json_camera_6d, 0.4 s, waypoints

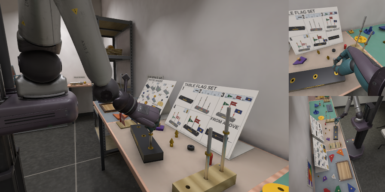R 26 113 552, 11 66 74, 98 3 -18, 0, tips 15 36 124, 16 55 125, 6 45 64, -10 42 56, -22 42 51. Base. Camera 353, 0 -98 -19
{"arm": {"position": [0.026, 0.113, 0.552], "rotation": [0.145, -0.748, 0.648, 0.983, 0.033, -0.181], "gripper": 0.000, "thumb": [0.015, 0.036, 0.124], "index": [0.016, 0.055, 0.125], "middle": [0.006, 0.045, 0.064], "ring": [-0.010, 0.042, 0.056], "little": [-0.022, 0.042, 0.051]}, "base": [0.000, 0.000, 0.000]}

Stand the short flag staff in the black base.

{"arm": {"position": [0.026, 0.115, 0.552], "rotation": [0.144, -0.747, 0.649, 0.983, 0.032, -0.181], "gripper": 0.000, "thumb": [0.016, 0.048, 0.120], "index": [0.018, 0.043, 0.121], "middle": [0.006, 0.045, 0.064], "ring": [-0.010, 0.042, 0.056], "little": [-0.022, 0.042, 0.051]}, "base": [0.000, 0.000, 0.000]}
